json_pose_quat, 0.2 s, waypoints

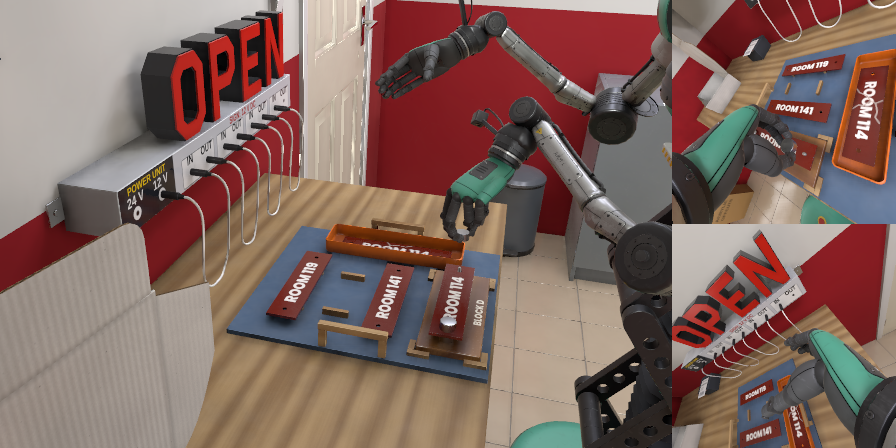R 557 -177 318, 29 87 -39, 86 -42 -31, 96, tips 15 -12 123, 21 106 124, 4 106 125, -13 107 122, -28 104 102. L 394 72 124, 0 0 -100, -70 -72 0, 17, tips 15 -30 124, 24 -64 125, 6 -62 124, -10 -42 56, -22 -42 51. Base. Camera 360 1084 633, 23 -86 -45, -96 -26 2
{"right": {"position": [0.557, -0.177, 0.318], "rotation": [0.394, -0.749, -0.369, -0.385], "gripper": 0.096, "thumb": [0.015, -0.012, 0.123], "index": [0.021, 0.106, 0.124], "middle": [0.004, 0.106, 0.125], "ring": [-0.013, 0.107, 0.122], "little": [-0.028, 0.104, 0.102]}, "left": {"position": [0.394, 0.072, 0.124], "rotation": [0.000, -0.926, 0.377, -0.001], "gripper": 0.017, "thumb": [0.015, -0.030, 0.124], "index": [0.024, -0.064, 0.125], "middle": [0.006, -0.062, 0.124], "ring": [-0.010, -0.042, 0.056], "little": [-0.022, -0.042, 0.051]}, "base": [0.000, 0.000, 0.000]}

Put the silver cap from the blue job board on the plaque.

{"right": {"position": [0.557, -0.177, 0.317]}, "left": {"position": [0.394, 0.073, 0.117], "gripper": 0.003, "thumb": [0.016, -0.041, 0.120], "index": [0.023, -0.058, 0.123], "middle": [0.006, -0.057, 0.123], "ring": [-0.011, -0.043, 0.055], "little": [-0.022, -0.041, 0.051]}}
